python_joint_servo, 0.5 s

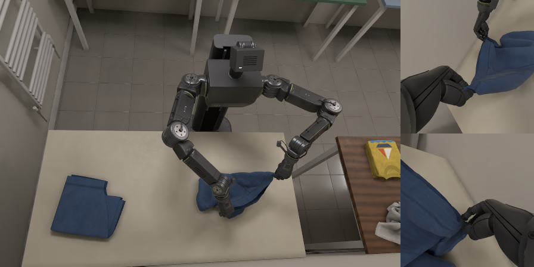R joints 104 22 -118 77 -94 39 -142, 650 -56 113, 0 0 -100, 91 42 0, 0, tips 14 41 101, 25 46 105, 4 47 105, -11 42 102, -23 44 92. L joints 100 64 -91 118 79 -63 33, 504 202 192, 0 0 -100, -90 43 0, 0, tips 16 -41 101, 14 -53 106, 4 -42 103, -10 -42 102, -23 -44 92. Torso joints 656. Base. Camera 827 -359 1445, -40 14 -91, 7 99 12
right.servo_j([1.820, 0.381, -2.067, 1.345, -1.646, 0.676, -2.479])
right.gripper.move(0.000)
right.move_thumb(0.014, 0.041, 0.101)
right.move_index(0.025, 0.046, 0.105)
right.move_middle(0.004, 0.047, 0.105)
right.move_ring(-0.011, 0.042, 0.102)
right.move_little(-0.023, 0.044, 0.092)
left.servo_j([1.743, 1.121, -1.591, 2.067, 1.370, -1.092, 0.572])
left.gripper.move(0.000)
left.move_thumb(0.016, -0.041, 0.101)
left.move_index(0.014, -0.053, 0.106)
left.move_middle(0.004, -0.042, 0.103)
left.move_ring(-0.010, -0.042, 0.102)
left.move_little(-0.023, -0.044, 0.092)
torso.move(0.656)
base.move(0.000, 0.000, 0.000)

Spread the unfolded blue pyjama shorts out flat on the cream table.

right.servo_j([2.049, 0.595, -2.072, 1.701, -1.690, 0.826, -2.281])
right.move_thumb(0.017, 0.063, 0.087)
right.move_index(0.016, 0.031, 0.098)
right.move_middle(0.004, 0.039, 0.101)
left.servo_j([1.815, 1.078, -1.548, 2.104, 1.371, -1.221, 0.737])
left.move_thumb(0.017, -0.062, 0.089)
left.move_index(0.017, -0.031, 0.097)
left.move_middle(0.004, -0.037, 0.101)
left.move_ring(-0.010, -0.043, 0.102)
left.move_little(-0.023, -0.045, 0.092)
